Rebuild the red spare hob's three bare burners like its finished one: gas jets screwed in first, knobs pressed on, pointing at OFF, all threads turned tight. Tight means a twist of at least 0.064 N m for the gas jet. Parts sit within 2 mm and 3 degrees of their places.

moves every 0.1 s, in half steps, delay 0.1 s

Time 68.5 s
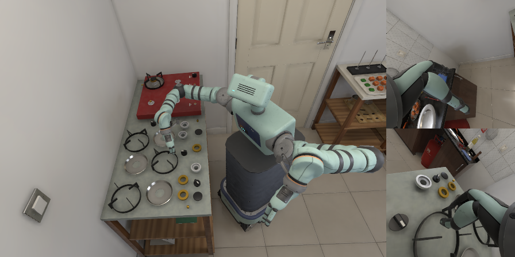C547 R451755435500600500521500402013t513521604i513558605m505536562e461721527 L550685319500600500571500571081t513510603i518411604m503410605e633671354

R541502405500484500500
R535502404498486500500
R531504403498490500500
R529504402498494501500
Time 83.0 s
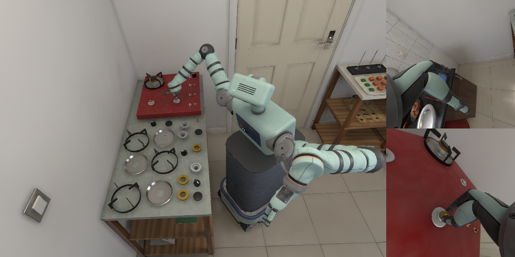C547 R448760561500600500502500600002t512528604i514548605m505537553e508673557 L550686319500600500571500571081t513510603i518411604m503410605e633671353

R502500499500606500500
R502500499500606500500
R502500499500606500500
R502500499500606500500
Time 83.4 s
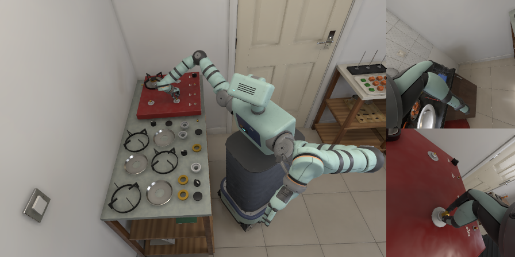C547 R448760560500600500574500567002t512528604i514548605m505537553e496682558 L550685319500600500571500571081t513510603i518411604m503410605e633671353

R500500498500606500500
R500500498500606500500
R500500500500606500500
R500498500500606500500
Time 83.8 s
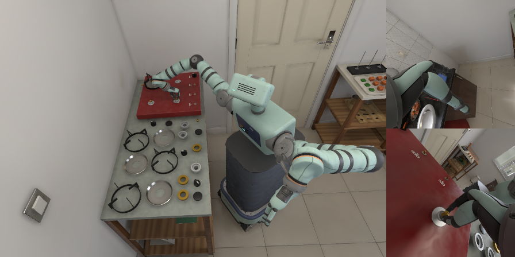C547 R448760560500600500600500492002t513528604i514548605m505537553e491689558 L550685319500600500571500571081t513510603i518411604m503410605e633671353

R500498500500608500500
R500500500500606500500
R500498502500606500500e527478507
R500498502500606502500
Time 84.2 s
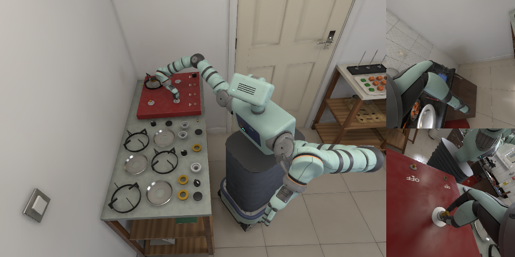C547 R447760560501600501563500422003t513528604i514548605m505537553e493688559 L550685319500600500571500571081t513510603i518411604m503410605e633671353

R500498502500606502500
R500498502500606502500
R501498502500606502500
R501498502498602500500
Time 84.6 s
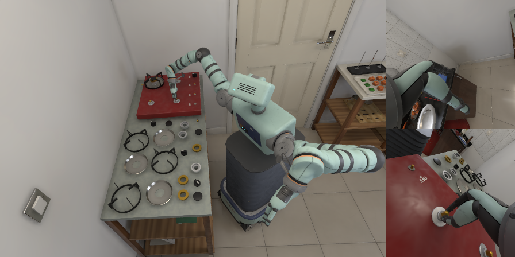C547 R447760560500600501486501401003t513528604i514548605m505537553e502679559 L550685319500600500571500571081t513510603i518411604m503410605e633671353

R501498502498584500500e543466493
R501498502500562502500t502510497i501492497
R502498500500536502500t501503499i500497499
R502498500500516500500t500499500i500501500
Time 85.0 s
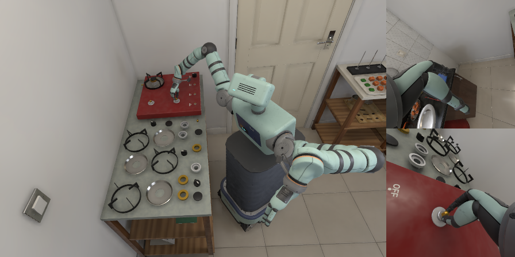C547 R447760560500600500434500425003t513528604i514549605m505537553e511671558 L550686319500600500571500571081t513510603i518411604m503410605e633671353

Rt500498500i500501500
Rt500498500i500501500
Rt500498500i500502500
hold
R502498500500496500500
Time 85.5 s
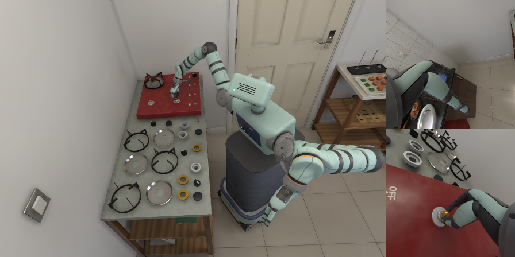C547 R447760560501600500431500427007t512525604i513551605m505537553e512670557 L550685319500600500571500571081t513510603i518411604m503410605e633671353

R504498501500476500500i500502500m500501503
R504496499500450502500i499502500m500499504
R502498499500424502500m500499507
R502498500500404500500m500500504
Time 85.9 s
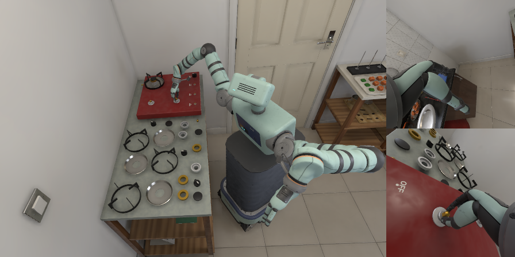C547 R447760560500600500453500412008t512525604i513554605m505537556e510672558 L550685319500600500571500571081t513510603i518411604m503410605e633671353

R502498500500396498500m500501503
R502498500500396498500m500500502
R502498500500396500500m500500502
R504498499500396500500
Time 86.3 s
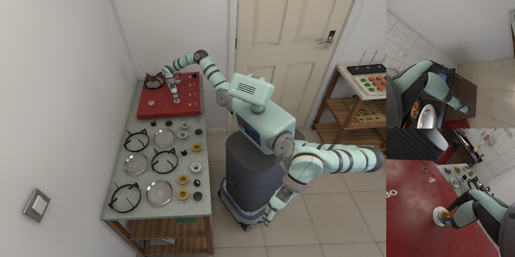C547 R447760560500600500530500405009t512524604i513554605m505537560e499682560 L550685319500600500571500571081t513510603i518411604m503410605e633671353

R504498499502394500500m500500502
R502496499502394500500
R502496499500394500500
R502498500500394500500
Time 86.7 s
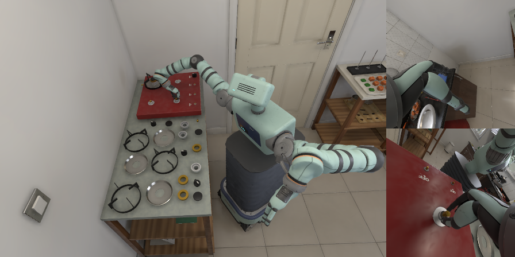C547 R448760560500600500590500456008t512524604i513554605m505537562e492690559 L550685319500600500571500571081t513510603i518411604m503410605e633671353

R502498500502396500500
R502496500502396500500
R504496501500394500500
R504496501500396500500e522472502
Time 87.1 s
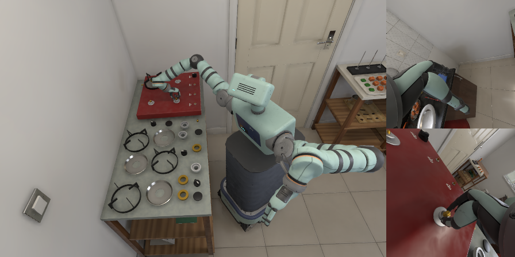C547 R447760560500600500594500535008t512524604i513554605m505537563e492689558 L550685319500600500571500571081t513510603i518411604m503410605e633671353

R502496499500396500500
R502496500500396500500
R504498501500398500500
R502496500500396502500e552456497
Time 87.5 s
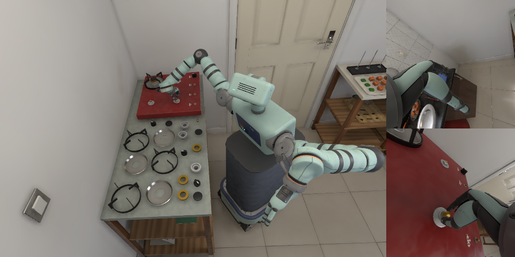C547 R447760561500600500539500592008t512524604i513554605m505537563e498680558 L550685319500600500571500571081t513510603i518411604m503410605e633670353

R502496500500396502500
R502496500500400502500t500501501i500497500
R502496500498418500500t501504500i501495500e552474499
R502498500498440500500i501494500
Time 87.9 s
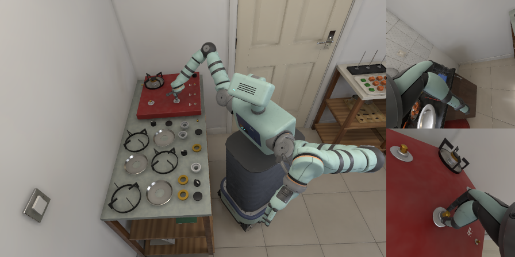C547 R448760560500600500463500593007t512525605i513553606m505537563e511670557 L550685319500600500571500571081t513510603i518411604m503410605e633670353

R501498502500468502500t500505500i500498500
Rt500502500i500499499
R500498500500504500500t500504499i501494498m500500499
R500498500500512500500t501508497i502489497m500500497
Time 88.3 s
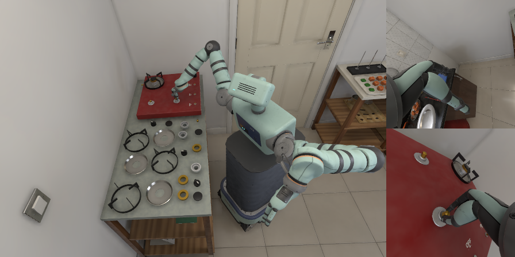C547 R448760561500600500445500583004t513527605i513551606m505537563e516668557 L550685319500600500571500571081t513510603i518411604m503410605e633671353

R502498500498530500500t501512496i502486496
R502498500500550500500m500500497
R500498500500576500500i502487495m500500497
R500498500500596502500e443540506
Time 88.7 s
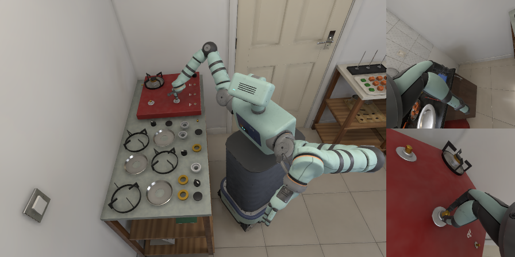C547 R448760561500600500472500596002t511528604i513549606m505537559e512670557 L550685319500600500571500571081t513510603i518411604m503410605e633671353

R500498500500602500500t503512496m500500497
R502496499500604500500
R502498499500606500500
R502498499500606500500t504512496i502488496m500500498
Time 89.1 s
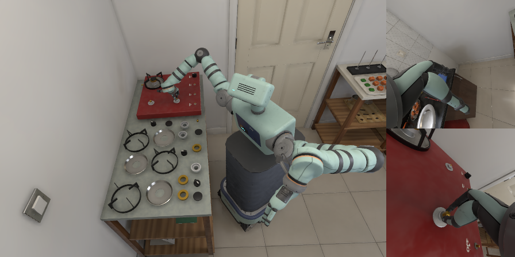C547 R448760561499600500547500588002t511528604i513549605m506537556e500678558 L550685319500600500571500571081t513510603i518411604m503410605e633671353

R502498499500606500500
R502498500500604500500
R502498500500602500500m500501498
R502498500500604500500
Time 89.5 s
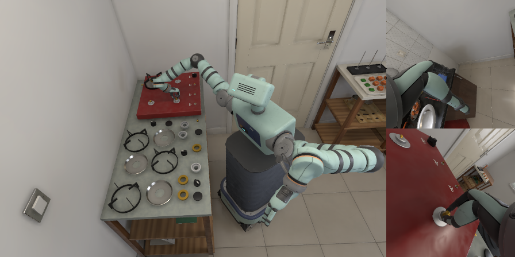C547 R448760560499600500596501527002t512529604i513549606m506537554e492687558 L550685319500600500571500571081t513510603i518411604m503410605e633671353

R502498500500604500500
R502498500500602500500
R502498500500600500500
R502498500500602500500
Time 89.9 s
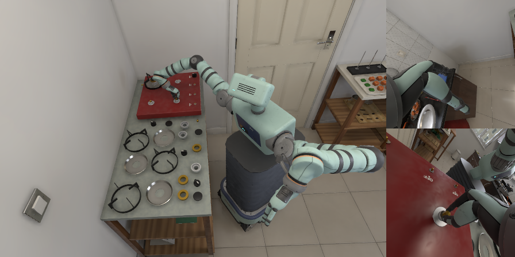C547 R448760560500600500586500450003t512529604i513549606m506538553e491690559 L550685319500600500571500571081t513510603i518411604m503410605e633671353

R501498502500604500500e527476507
R501496502500602502500
R502498500500602502500
R502498500500604500500
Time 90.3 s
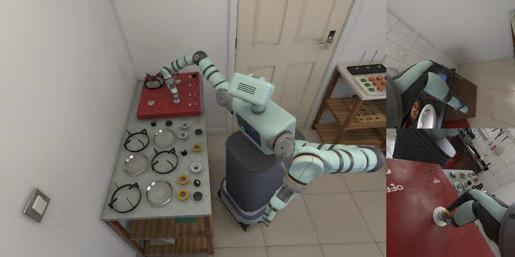C547 R447760560500600500525500403003t512529604i513550606m506538553e497684560 L550685319500600500571500571081t513510603i518411604m503410605e633670353

R502496500500604500500
R504498501500600502500
R504498501500582502500e546464491
R504496501500562500500t502508498i502490497
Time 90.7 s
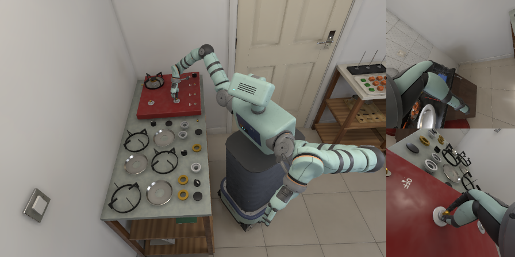C547 R447760560500600500450500413002t513529604i513550606m506538553e507674558 L550685319500600500571500571081t513510603i518411604m503410605e633670353

R502498500500536500500t501503499i501497499
R502498500500514500500t500499500i500501500
R502498500500504500500t500499500
Rt500498500i499501500
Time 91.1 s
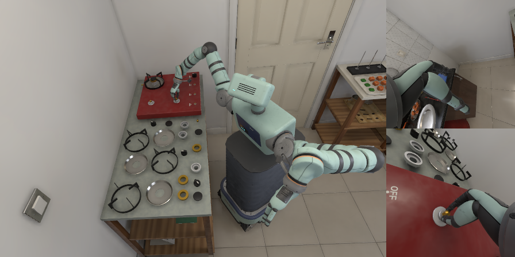C547 R447760561501600500431500428005t513527604i514551606m506538553e512670557 L550685319500600500571500571081t513510603i518411604m503410605e633671353

Rt500498500i499502500
Rt500497500
Rt501499500
R502496499500496502500i500502499m500500503
R502496499500476502500t500500501m500499506
R502496500500450500500m500497505
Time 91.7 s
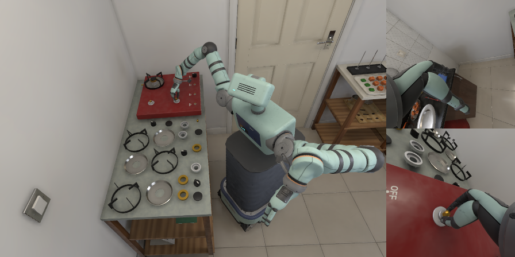C547 R447760560500600500432500427008t513525604i513553606m506538554e512670557 L550685319500600500571500571081t513510603i518411604m503410605e633671353

R502498500500422500500m500499505
R502498500500402500500m500501503
R502498500500396500500t500500499m500501503
R502498500502394500500
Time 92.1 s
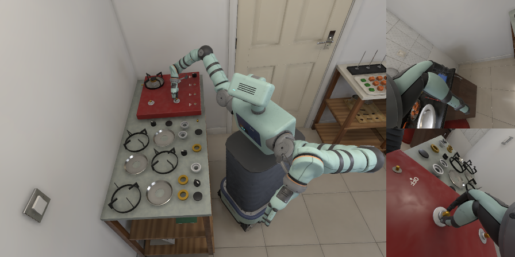C547 R447760560500600500481500402008t513525605i513555605m506537560e504677559 L550685319500600500571500571081t513510603i518411604m503410605e633671353

R502498499502394500500
R502498499500394498500
R502498500500394498500
R502498500502392500500
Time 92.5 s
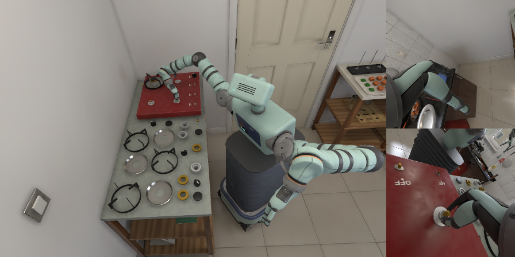C547 R447760560500600500559500419009t513525604i513555605m506537562e494687559 L550685319500600500571500571081t513510603i518411604m503410605e633671353

R502496499502394500500
R502496499500394500500
R504496499500392500500
R504496499502392500500
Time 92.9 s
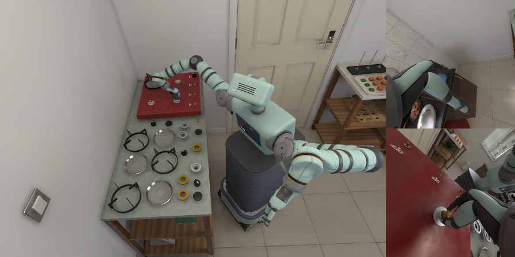C547 R447760560500600500599500488009t513525604i513555605m506537562e491690559 L550685319500600500571500571081t513510603i518411604m503410605e633671353

R502496500502394500500
R502496500500394500500e524472502
R504498501500394500500
R502498500500394500500
